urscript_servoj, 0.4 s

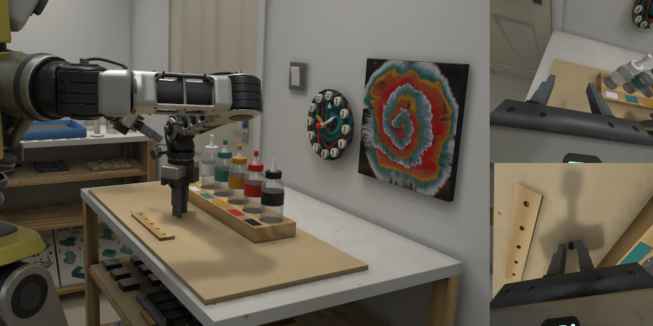R joints 89 45 -111 108 -97 70 149, 408 -183 32, 0 1 -100, 100 10 0, 22. L joints 94 34 -106 99 41 -36 64, 589 40 173, 70 -43 -57, -52 -85 1, 61. Torso joints 439. Base. Camera -697 -956 448, 86 46 -21, 48 -88 3
servoj([1.5521, 0.7826, -1.9299, 1.8824, -1.6984, 1.2180, 2.5964]) # right
rq_move(204) # right
servoj([1.6335, 0.5975, -1.8524, 1.7355, 0.7190, -0.6263, 1.1180]) # left
rq_move(114) # left
set_torso([0.439])
set_base([0.000, 0.000, 0.0000])

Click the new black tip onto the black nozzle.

servoj([1.5393, 0.7778, -1.9341, 1.8755, -1.7100, 1.2079, 2.5980]) # right
rq_move(255) # right
set_base([0.000, 0.000, 0.0003])
